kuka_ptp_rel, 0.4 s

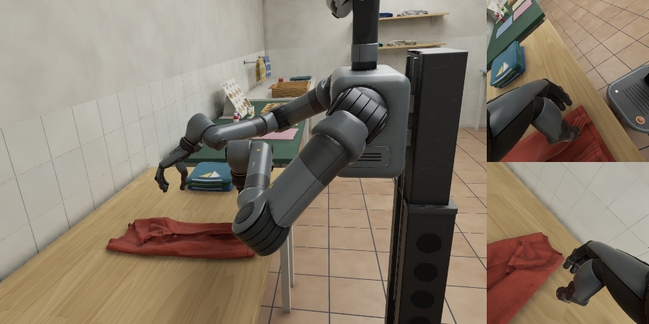R joints 51 39 -58 101 33 -69 54, 634 -35 138, 3 1 -100, 97 26 3, 39, tips 17 19 124, 26 75 125, 6 75 124, -15 75 121. L joints 37 38 -63 127 51 -82 0, 370 -8 61, -4 31 -95, -10 94 31, 44, tips 17 -17 123, 26 -77 124, 6 -77 125, -15 -77 121. Torso joints 668. Base. Camera 132 970 586, 23 -92 -33, -97 -22 -7

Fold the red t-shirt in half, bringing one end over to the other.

R: PTP_REL {A1 -2.70, A2 3.94, A3 1.10, A4 4.76, A5 0.54, A6 1.09, A7 -1.74}
R: GRIP(39.6)
L: PTP_REL {A1 -0.63, A2 -0.57, A3 -1.96, A4 -2.31, A5 -1.53, A6 1.06, A7 -0.71}
